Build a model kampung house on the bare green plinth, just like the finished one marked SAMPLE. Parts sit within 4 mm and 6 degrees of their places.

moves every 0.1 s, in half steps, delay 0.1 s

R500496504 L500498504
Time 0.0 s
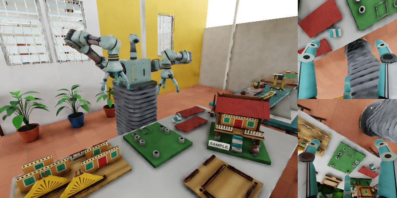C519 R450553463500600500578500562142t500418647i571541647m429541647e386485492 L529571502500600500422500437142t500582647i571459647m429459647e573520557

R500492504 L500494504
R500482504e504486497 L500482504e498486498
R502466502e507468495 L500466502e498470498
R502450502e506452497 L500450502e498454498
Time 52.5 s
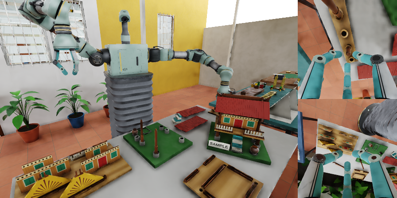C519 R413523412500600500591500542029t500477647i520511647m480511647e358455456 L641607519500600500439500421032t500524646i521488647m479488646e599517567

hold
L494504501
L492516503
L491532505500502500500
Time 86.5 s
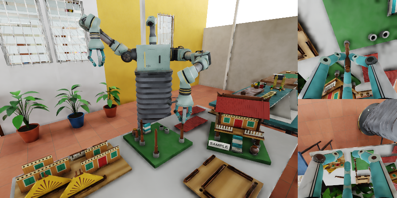C519 R419523489500600500600500501029t500477647i520511647m480511647e387455552 L543594428499600501421499561006t500512645i510494646m492496645e582518485

L502520502
L504512502
hold
hold
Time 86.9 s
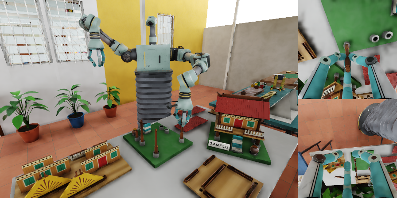C519 R419523489500600500600500501029t500477647i520511647m480511647e387455552 L543598428499600501421499561006t500512645i510494646m492496645e581521485

L502498504
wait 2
Lt500491496i489507494m510506494
L502496502t500497498i496502498m503502498
Lt500501500i501500500m499500500
L502494502t500502500i502499500m498499500
L503480504t500503500i503499500m498499500e502500502
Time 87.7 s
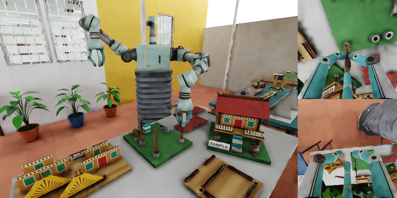C519 R419523489500600500600500501029t500477647i520511647m480511647e387455552 L543599428499600501421499561009t500514646i512493646m490495646e581521485

L503462504t500503500i503498500m497498500
L504440502m497498500
L502426502t500502500m496497500
L502410504i502499500
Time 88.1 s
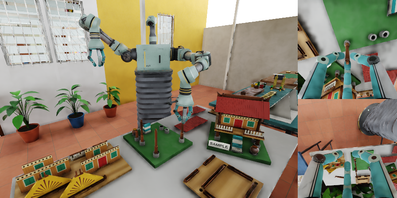C519 R419523489500600500600500501029t500477647i520511647m480511647e387455552 L543591428499600501421499561016t500517646i515492646m487493646e583519485

L503398504t500501501m497498501
L507384505t500501501
L513376506500498500500t500504501i503498501m496498501
L533378514500496500500
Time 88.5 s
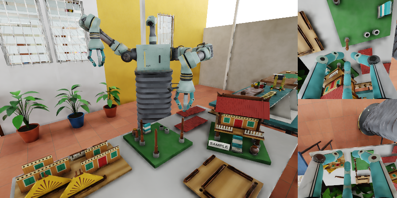C519 R419523489500600500600500501029t500477647i520511647m480511647e387455552 L544572428499600501421499561021t500519647i516491646m484491646e585507486

L556392523500494500500
L587420532500490500500m499499500
L608450541500488500500
L622478545502486500500
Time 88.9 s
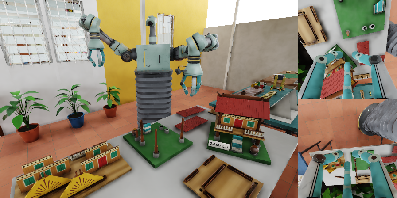C519 R418523489500600500600500501029t500477647i520511647m480511647e387455552 L555554432499600500418499557027t500522647i518489647m481489647e593494490

L625496547502486500500
L626506545502486500500
L625508547500486500500
L625508547500486500500
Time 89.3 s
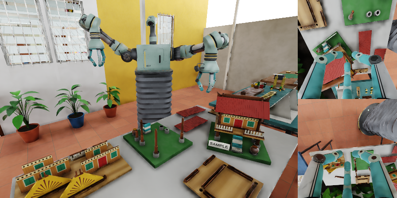C519 R419523489500600500600500501029t500477647i520511647m480511647e387455552 L578554440499600500413499550027t500522647i518489647m481489647e612493500

L625508547500486500500
L623506547500486500500
L624506545500486498500
L624508545500486498500
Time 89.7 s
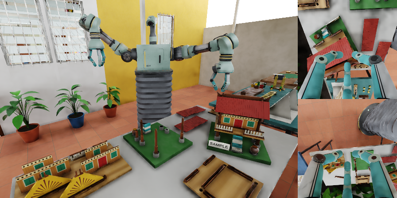C519 R419523489500600500600500501029t500477647i520511647m480511647e387455552 L601555448499600500409499542027t500522647i518489647m481489647e627495512

L624508545500486498500
L623506547500486500500
L623506547500486500500
L623508547500486500500
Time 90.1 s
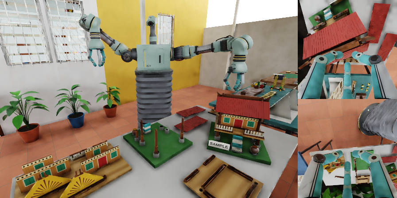C519 R419523489500600500600500501029t500477647i520511647m480511647e387455552 L624557456499600500406499533027t500522647i518489647m481489647e638497524

L623508547500486498500
L624506545500486498500
L624508545500486498500
L622514545500486498500
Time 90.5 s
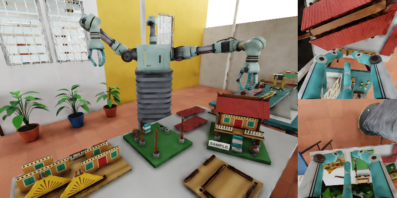C519 R419523489500600500600500501029t500477647i520511647m480511647e387455552 L647559464499600500403499525027t500522647i518489647m481489647e644499534

L617524546500486500500
L606546541500486500500
L592568535500488498500
L565584526
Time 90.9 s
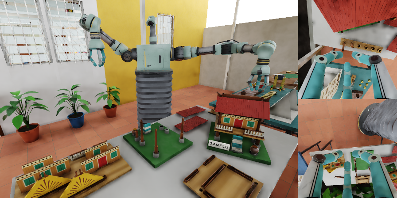C519 R419523489500600500600500501029t500477647i520511647m480511647e387455552 L669566472498600500401499516027t500522647i518489647m481489647e647503539

L538584517500496498500
L515568508
L503548504
L500528502
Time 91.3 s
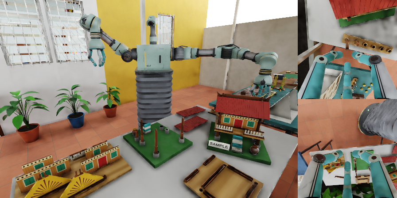C519 R419523489500600500600500501029t500477647i520511647m480511647e387455551 L676581474499600500401499513027t500522647i519489647m481489647e647510538

L498514504
hold
hold
hold
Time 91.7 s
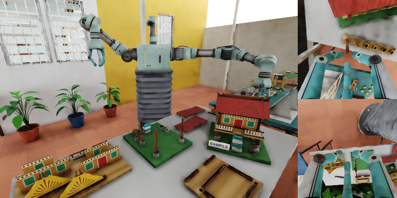C519 R419523489500600500600500501029t500477647i520511647m480511647e387455552 L676584475499600500401499513027t500522647i519489647m481489647e646512537

hold
hold
L496496502
L494496501
L494496501
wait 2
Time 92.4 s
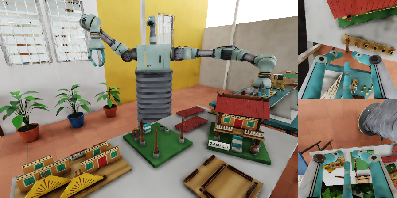C519 R419523489500600500600500501029t500477647i520511647m480511647e387455552 L676584474499600500401499513027t500522647i519489647m481489647e646512537

L496512500
L496532500
L496554500500500498500
L498566500t500495500i496502500m504502500
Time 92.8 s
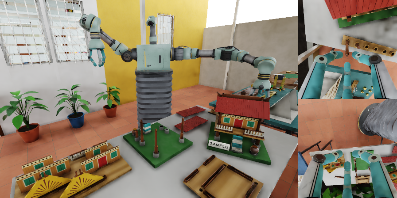C519 R419523489500600500600500501029t500477647i520511647m480511647e387455552 L675588474499600500401499513027t500522647i519489647m481489647e646513537

L498564502t500494500i495503500m505503500
L498552502t500494500i495503500m505503500
L498528504498500500500t500494500i495503500m505503500
Lt500494500i495503500m505503500
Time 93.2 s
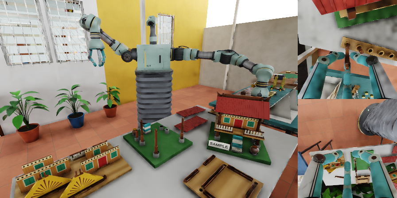C519 R419523489500600500600500501029t500477647i520511647m480511647e387455552 L675599474500600500401500513016t500516647i514492647m486492647e645518534

Lt500494500i495503500m505503500
Lt500494499i494503499m505503499
Lt500495497i493504496m507504496
Lt500490494i487508491m513508491
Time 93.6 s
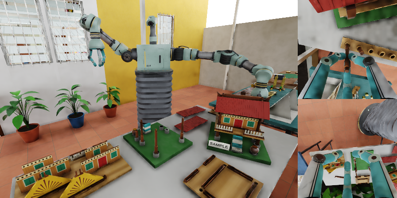C519 R419523489500600500600500501029t500477647i520511647m480511647e387455552 L675600474500600500401500513008t500511648i511493648m489493648e645519534

Lt500486492i483511488m518510488
Li483510489m517509489
L498496502i484509489
L498494502t500487493
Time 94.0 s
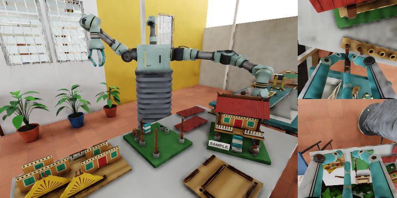C519 R419523489500600500600500501029t500477647i520511647m480511647e387455552 L675600474500600500401500513006t500510647i510494647m490494647e645519534

L498480502
L498462502
L500440502
L498422504
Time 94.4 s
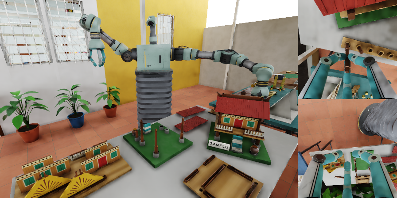C519 R419523489500600500600500501029t500477647i520511647m480511647e387455552 L675596474500600500401500513006t500510647i510494646m490494647e645518535

L498400504
L496382503
L498370502
L496368502
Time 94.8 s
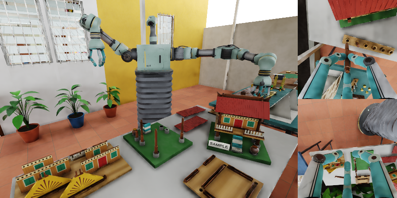C519 R419523489500600500600500501029t500477647i520511647m480511647e387455552 L675578474500600499401500513006t500510647i510494646m490494647e647511538

L498366502
L496368502
L484368500
L470374498i484509490m516510490
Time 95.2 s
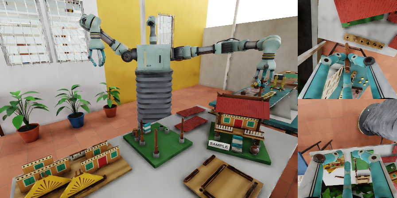C519 R419523489500600500600500501029t500477647i520511647m480511647e387455551 L675554474500600499401500513006t500510647i510494646m490494647e646501539

L442386495
L416406492
L393434487
L379460486
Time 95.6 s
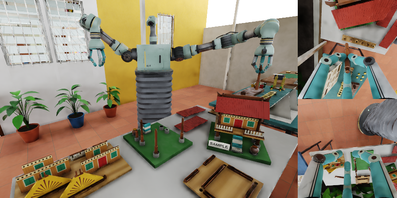C519 R419523489500600500600500501029t500477647i520511647m480511647e387455551 L664534472500600499401500513006t500510647i510494646m490494647e644491539

L373480483
L371490483
L369494482
L369494484
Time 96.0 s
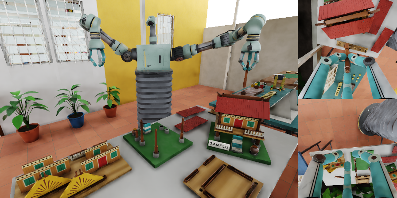C519 R419523489500600500600500501029t500477647i520511647m480511647e387455551 L641531468501600500401501513006t500510647i510494646m490494647e643488538

L369492484
L371492485
L369494482
L369494482
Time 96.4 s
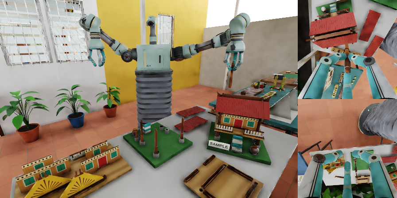C519 R419523489500600500600500501029t500477647i520511647m480511647e387455552 L617530465501600500401501513006t500510647i510494646m490494647e639487532

L371494483
L371494485
L371494485
L371494485
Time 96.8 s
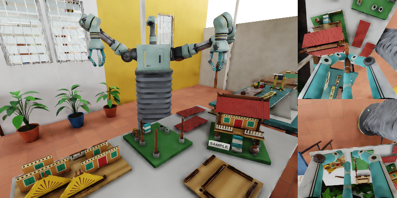C519 R419523489500600500600500501029t500477647i520511647m480511647e387455552 L593530461501600500401501513006t500510647i510494646m490494647e632485521

L371492483
L371494483
L371494483
L373494483
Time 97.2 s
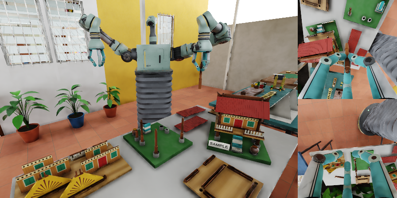C519 R419523489500600500600500501029t500477647i520511647m480511647e387455552 L569529458501600500401501513006t500510647i510494646m490494647e619483509

L373494485
L373498485
L375510485
L381526484
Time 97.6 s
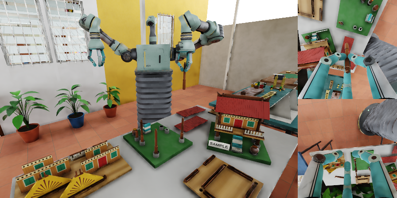C519 R419523489500600500600500501029t500477647i520511647m480511647e387455552 L545529454501600500401501513006t500510647i510494646m490494647e602481498

L399556486
L421582491
L450606494
L476618499
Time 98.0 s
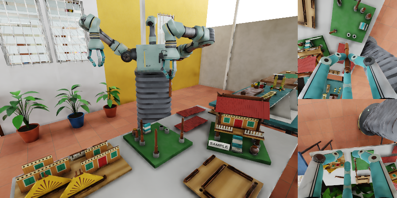C519 R418523489500600500600500501029t500477647i520511647m480511647e387455552 L526540451501600500401501513006t500510647i510494646m490494647e586486490

L494626501
L502628504e506596487
L502628502
L502626502
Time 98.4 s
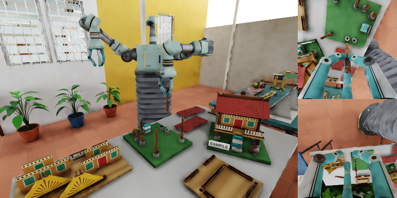C519 R419523489500600500600500501029t500477647i520511647m480511647e387455552 L524564451501600500401500513006t500510647i510494646m490494647e585502486

L502614502
L502598504
L504572502i484508490m516511489
L504550502
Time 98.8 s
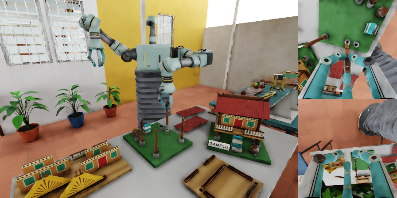C519 R418523489500600500600500501029t500477647i520511647m480511647e387455552 L524585451501600500401500513006t500510647i510494646m490494647e585516486

L504528502
L502516502
hold
hold
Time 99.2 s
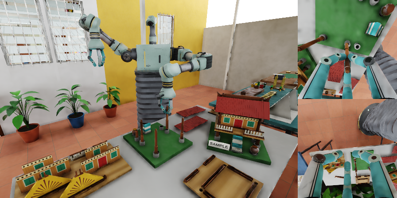C519 R419523489500600500600500501029t500477647i520511647m480511647e387455552 L524591451500600500401500513006t500510647i510494646m490494647e585521486

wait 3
L503498504
L505498505
L506498503
L506498503
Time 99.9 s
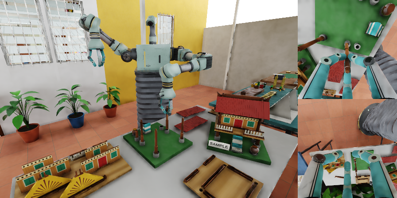C519 R419523489500600500600500501029t500477647i520511647m480511647e387455552 L524591451500600500401500513006t500510647i510494646m490494647e585521486

hold
hold
hold
L502504504504500500500
L500510504506500501500
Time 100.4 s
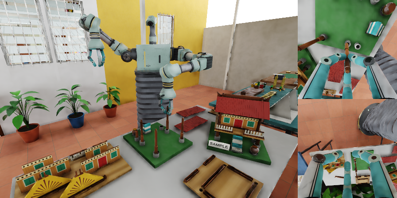C519 R419523489500600500600500501029t500477647i520511647m480511647e387455552 L525591451500600500401500513006t500510647i510494646m490494647e586521486

L500520504
L500524504
L502526504
L502526502
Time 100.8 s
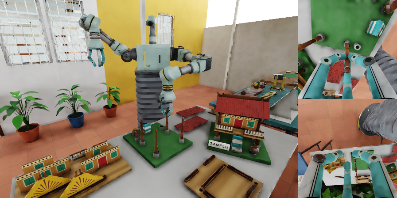C519 R419523489500600500600500501029t500477647i520511647m480511647e387455552 L525595452500600503401500513006t500510647i510494646m490494647e584524486

L502520502t500487492i485509491m517510489
L502512502
hold
hold
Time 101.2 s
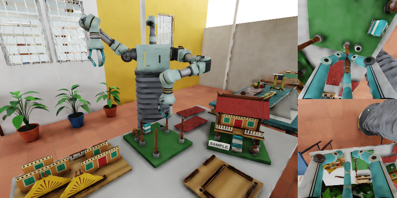C519 R419523489500600500600500501029t500477647i520511647m480511647e387455552 L524599452500600502401500513006t500510646i510494646m490494646e584526486

L504498502t500490495i488506493m512508492
Lt500497499i496502498m504503498
Lt500501500i501500500m499500500
L502496502t500502500i502499500m498499500
L502482502t500503500i503498500m498498500
L502464502t500504500i503498500m497498500
L502442500t500505500i504497500m496498500
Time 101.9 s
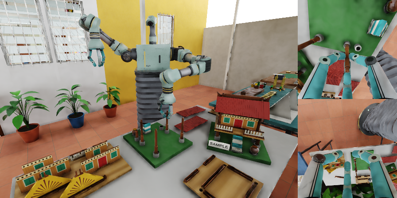C519 R419523489500600500600500501029t500477647i520511647m480511647e387455552 L525597452500600503401500513013t500514647i513493647m487492647e584526486

L502426500t500504500i503498500
L506412503e508452499
L516404504t500504500i503499500m497498500
L539402511t500506500i505497500m495497500
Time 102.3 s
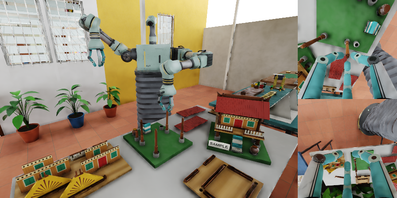C519 R419523489500600500600500501029t500477647i520511647m480511647e387455552 L525584451500600502401500513021t500518647i516490647m484491647e585518486

L565406516
L594428525
L611450529
L623468533
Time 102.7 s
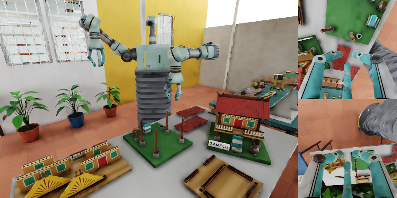C519 R418523489500600500600500501029t500477647i520511647m480511647e387455552 L537568454500600502401500513032t500524647i521488647m479488647e596507489

L625472533
L625476533500500500500
L625476531
L627478533
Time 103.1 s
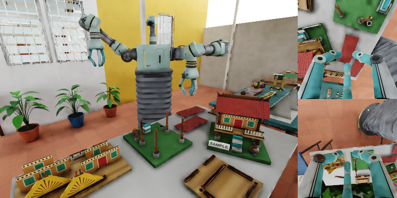C519 R419523489500600500600500501029t500477647i520511647m480511647e387455552 L560564460500600502401499513032t500524647i521488647m479488647e615503500

L627476533
L625476533500500500500
L625476533
L623476533
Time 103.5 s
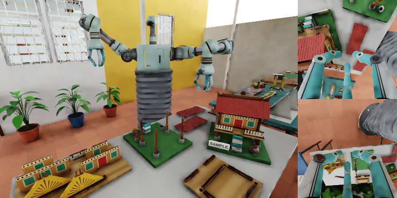C519 R419523489500600500600500501029t500477647i520511647m480511647e387455552 L584560465499600501401499513032t500524647i521488647m479488647e631501514

L623476533
L623476531
L625476531
L625476533
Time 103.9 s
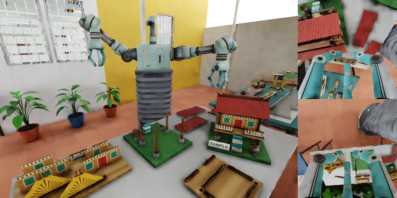C519 R419523489500600500600500501029t500477647i520511647m480511647e387455552 L607556471499600501401499513032t500524647i521488647m479488647e642500530

L625476533
L623476533
L623476533498500498500
L623476533
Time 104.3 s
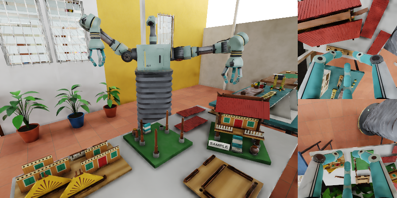C519 R419523489500600500600500501029t500477647i520511647m480511647e387455552 L630552477499600501401499513032t500524647i521488647m479488647e648501543

L623478533
L621490533
L617506530
L602538526
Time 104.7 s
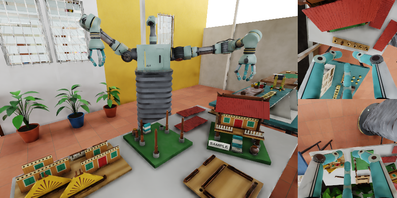C519 R419523489500600500600500501029t500477647i520511647m480511647e387455551 L653549482499600500401499513032t500524647i521488647m479488647e651502551

L580568522
L550598516
L525614509
L507622505498500500500
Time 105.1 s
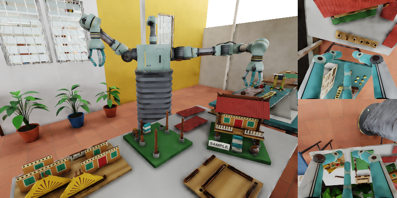C519 R419523489500600500600500501029t500477647i520511647m480511647e387455551 L667563486499600501401499513032t500524647i521488647m479488647e652506554

L502624504
L498624504
L498624504
L496612502
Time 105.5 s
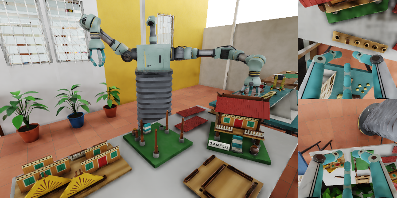C519 R419523489500600500600500501029t500477647i520511647m480511647e387455551 L668587486499600501401499513032t500524647i521488647m479488647e652512553

L498596502
L496570502
L498548504
L498526502
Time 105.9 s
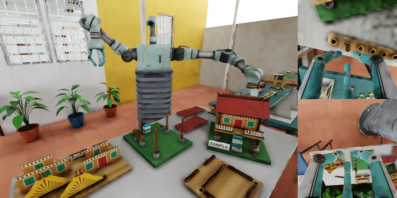C519 R419523489500600500600500501029t500477647i520511647m480511647e387455551 L668604486499600501401499513032t500524647i521488647m479488647e650517549

L500512502
hold
L498498502
hold
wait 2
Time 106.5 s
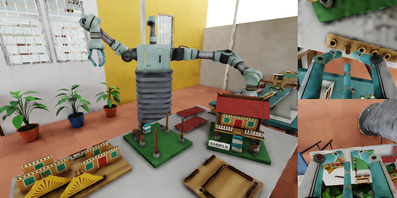C519 R419523489500600500600500501029t500477647i520511647m480511647e387455551 L668607486499600500401499513032t500524647i521488647m479488647e650519548

hold
L496496503
L494496503
hold
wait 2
